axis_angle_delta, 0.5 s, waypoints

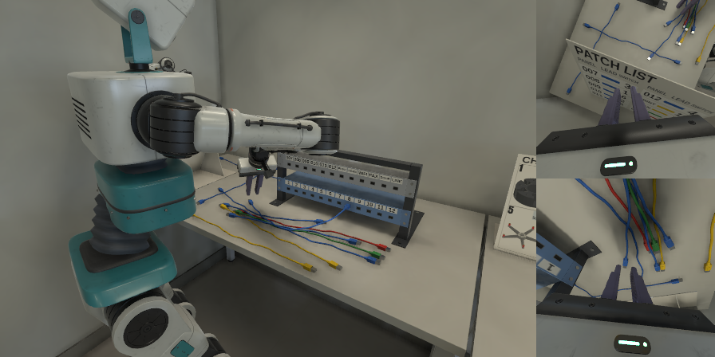R 447 99 72, 18 47 -87, -93 37 0, 23. L 414 525 269, 24 -24 -94, -70 -71 0, 23. Base. Camera -152 -754 530, 58 73 -36, 78 -62 0

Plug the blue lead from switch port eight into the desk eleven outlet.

right position: 0.8 2.4 -5.6; rotation: 0.03 -0.17 0.98 1.8
left position: 0.0 0.0 0.0
